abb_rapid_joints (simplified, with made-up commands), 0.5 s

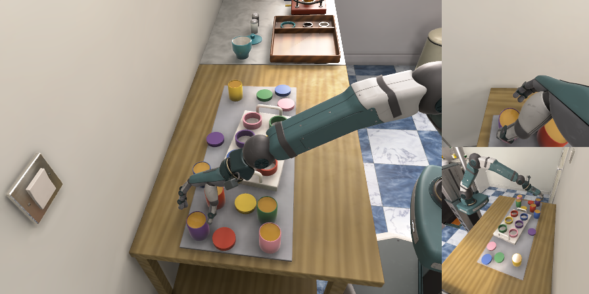R joints -24 30 88 14 48, 687 316 110, 12 54 -83, 98 -22 0, 69, tips 15 4 125, 21 89 125, 4 89 125. Torso joints 489. Base. Camera 400 683 806, 32 -62 -72, -92 -37 -10
MoveAbsJ [-23.9,30.1,87.7,13.8,48.1], v10, fine, tool0;
g_MoveTo 69.5;
Set_thumb [15.3,4.4,124.5];
Set_index [21.1,89.1,125.3];
Set_middle [4.1,88.7,125.1];
Set_torso [489.3];
Set_base [0.0,0.0,0.0];

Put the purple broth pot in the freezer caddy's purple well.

MoveAbsJ [-23.8,33.6,89.6,8.4,48.1], v100, fine, tool0;
g_MoveTo 69.7;
Set_thumb [15.4,4.2,124.5];
Set_index [21.0,89.5,125.6];
Set_middle [4.2,88.9,125.1];
Set_base [-0.1,0.0,0.0];
